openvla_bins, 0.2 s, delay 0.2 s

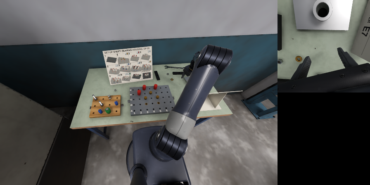R 418 -111 816, 0 57 82, 52 70 -49, 74. Base. Head -5 55. Camera 695, 0 -57 -82

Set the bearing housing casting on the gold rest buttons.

160 123 136 128 141 145 171 128 128 128 128 128
